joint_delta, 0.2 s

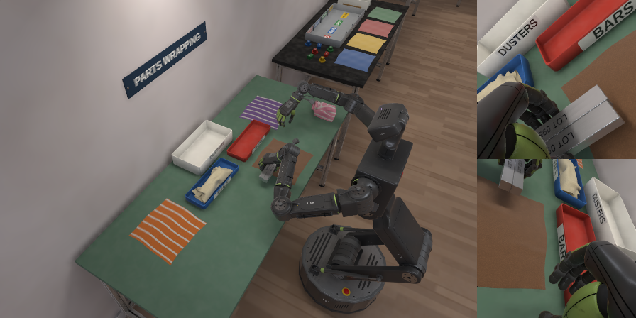R joints 78 45 -62 72 100 -77 -41, 577 -231 118, 0 1 -100, 42 91 1, 34, tips 15 22 124, 21 72 125, 4 71 125, -13 72 122, -28 74 110. L joints 70 30 -69 109 41 -93 68, 513 79 63, 0 1 -100, -100 0 0, 42, tips 15 -22 124, 21 -78 125, 4 -78 125, -12 -78 121, -28 -75 109. Torso joints 342. Base. Camera 17 1178 1407, 37 -58 -73, -85 -52 -1

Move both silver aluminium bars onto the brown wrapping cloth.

R500501500502500500501499t500500500i500500499m500500499r500500500l500500500 L502500501502501497500485t502462486i499526493m501512497r500504500l501501500 B498497500
